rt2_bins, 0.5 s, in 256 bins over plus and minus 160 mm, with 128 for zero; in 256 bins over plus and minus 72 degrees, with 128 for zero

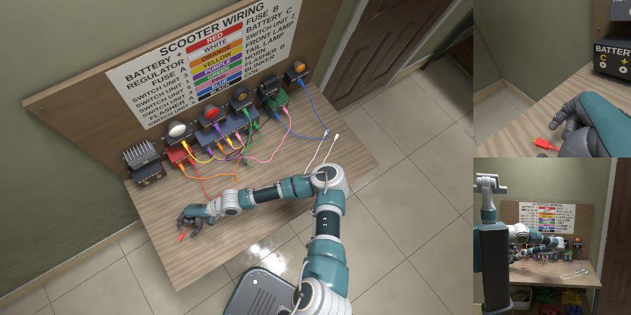R 476 -158 60, 0 73 -69, 100 0 0, 22, tips 15 21 124, 15 72 125, 7 43 74, -10 40 66, -22 39 59. Base. Camera 264 -163 1127, 17 -29 -94, -87 -49 0

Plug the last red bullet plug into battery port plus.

0 128 128 126 128 128 128 197 128 128 128 128 128 128 128 128 128 128 128 128 128 128 128 128 128 128
